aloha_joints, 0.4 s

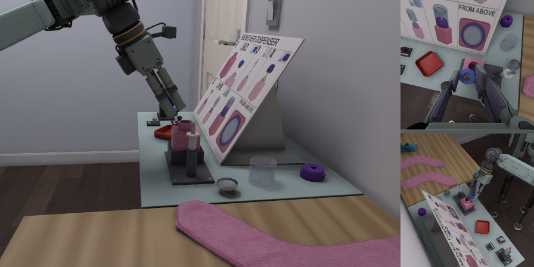R joints -38 108 71 133 95 87 -83, 617 -213 132, 50 -13 -86, -27 -96 -1, 33. Torso joints 582. Camera 233 -787 293, 60 73 -31, 78 -62 4
[-0.655, 1.882, 1.245, 2.315, 1.662, 1.527, -1.451, 0.27, 0.582]

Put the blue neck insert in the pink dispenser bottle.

[-0.634, 1.869, 1.252, 2.315, 1.671, 1.501, -1.414, 0.23, 0.582]
